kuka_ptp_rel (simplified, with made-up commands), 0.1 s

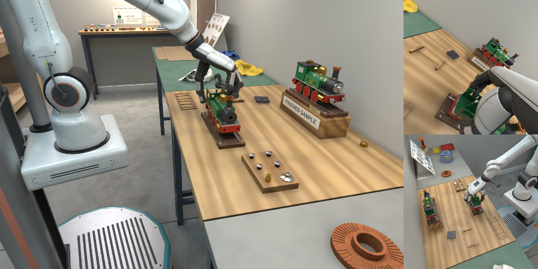R joints 14 -16 134 -9 29 -6, 507 -92 942, 0 -1 -100, 97 -24 0, 72, tips 21 20 176, 34 113 178, 9 113 178, -14 58 89, -31 56 81. Torso joints 422. Base. Camera 89 -829 1260, 39 79 -48, 90 -44 1

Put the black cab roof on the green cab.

PTP_REL {A1 -0.06, A2 -0.30, A3 -0.43, A4 -0.26, A5 0.84, A6 -0.14}
SET_little({little_x 0.1, little_y -0.3, little_z 1.2})
